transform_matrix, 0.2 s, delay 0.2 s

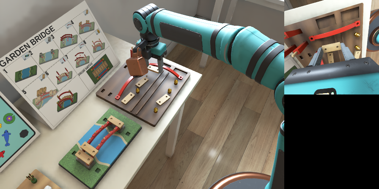R 640 -370 64, -14 2 -99, -96 23 14, 58. Camera 427 311 786, 22 -58 -79, -94 -35 -1
matrix: -0.233 -0.963 -0.136 0.640 -0.972 0.233 0.019 -0.370 0.014 0.136 -0.991 0.064; gripper: 0.058

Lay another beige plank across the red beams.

matrix: -0.234 -0.969 -0.084 0.656 -0.972 0.234 0.011 -0.271 0.009 0.084 -0.996 0.102; gripper: 0.046
